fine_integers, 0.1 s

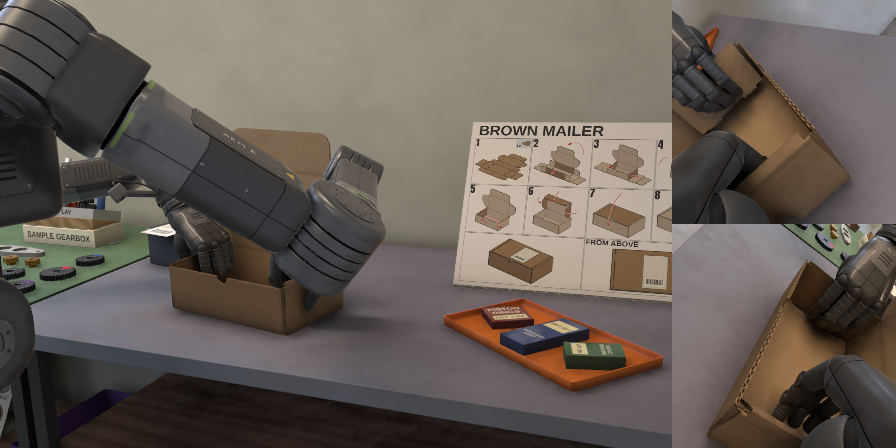R 455 -89 38, 0 -2 -100, -8 100 -2, 28, tips 16 27 122, 21 68 124, 4 71 124, -12 74 121, -28 76 109. L 435 131 23, 0 1 -100, -1 100 1, 3, tips 14 -38 123, 18 -57 124, 3 -56 121, -12 -56 120, -27 -58 109. Base. Camera -355 -944 427, 71 67 -22, 68 -73 -4
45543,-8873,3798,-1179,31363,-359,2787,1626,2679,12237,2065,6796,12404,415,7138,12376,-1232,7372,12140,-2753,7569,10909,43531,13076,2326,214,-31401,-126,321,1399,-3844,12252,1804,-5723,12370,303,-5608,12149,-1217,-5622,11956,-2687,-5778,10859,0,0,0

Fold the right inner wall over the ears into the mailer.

45408,-8780,2426,-1178,31345,-550,798,1730,4924,11580,2065,5596,12104,414,6535,12298,-1232,6841,12140,-2749,7042,10908,43506,12795,2444,175,-31421,-24,0,1704,-6455,11067,1964,-3808,11434,443,-4591,11489,-1213,-5603,11948,-2761,-5859,10856,0,15,5
